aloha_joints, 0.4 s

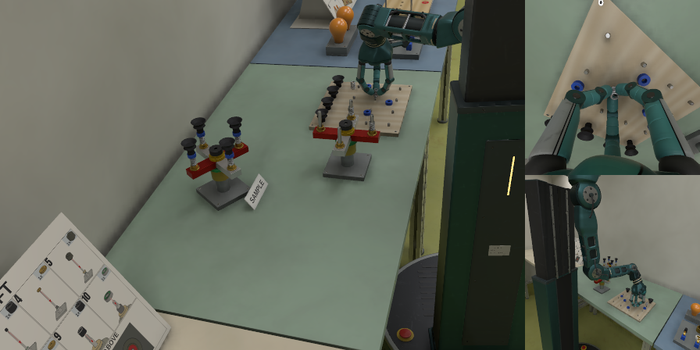R joints -59 2 88 -38 -75 -108, 306 254 39, 0 0 -100, -99 13 0, 8, tips 0 -9 152, 12 7 153, -12 7 152. Torso joints 813. Base. Camera -1213 316 877, 79 15 -59, 10 -99 -12
[-1.035, 0.028, 1.535, -0.657, -1.307, -1.882, 0.05, 0.000, -0.009, 0.152, 0.012, 0.007, 0.153, -0.012, 0.007, 0.152, 0.813, 0.000, 0.000, 0.000]

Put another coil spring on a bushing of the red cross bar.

[-1.150, -0.003, 1.799, -0.636, -1.499, -2.014, 0.00, 0.000, -0.002, 0.148, 0.001, 0.000, 0.146, -0.001, 0.001, 0.146, 0.813, 0.000, 0.000, 0.000]
